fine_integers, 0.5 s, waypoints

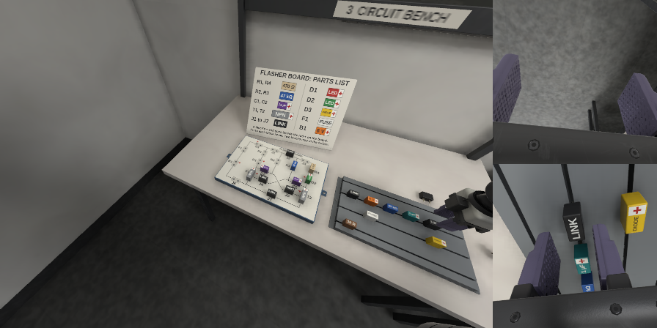R 131 -651 61, 0 0 -100, -62 78 0, 34. L 525 452 264, 0 0 -100, 64 -77 0, 94. Base. Head -25 52. Camera 228 -32 554, 56 -26 -79, -42 -91 0
13128,-65097,6085,-10327,29626,35,3419,52522,45214,26368,29535,10701,58,9400,0,0,0,-4354,9055

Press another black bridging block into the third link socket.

12999,-65232,4806,-10212,29717,-28,3419,52574,45216,26419,29539,10703,61,9400,5,-1,-4,-4349,9057
